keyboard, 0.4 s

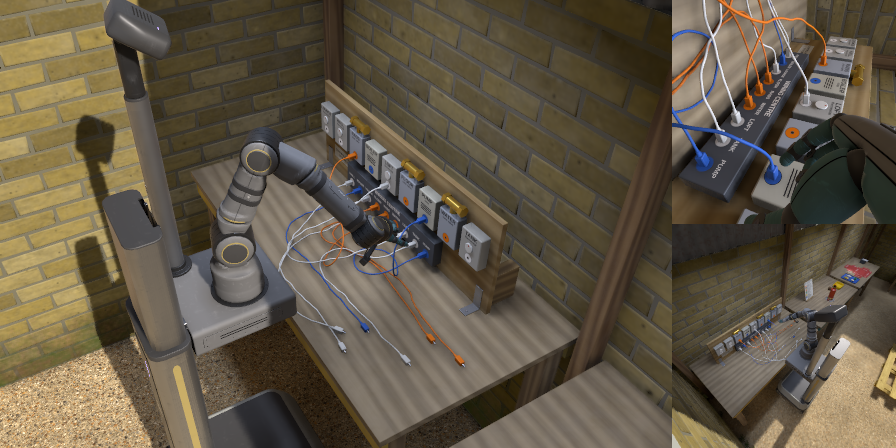R 158 1102 1304, 72 66 23, -30 0 95, 33, tips 13 8 104, 13 71 105, 5 37 62. Base. Camera 1318, -1 63 78, 100 1 0

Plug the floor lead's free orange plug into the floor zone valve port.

> d9 f17 s58 e16
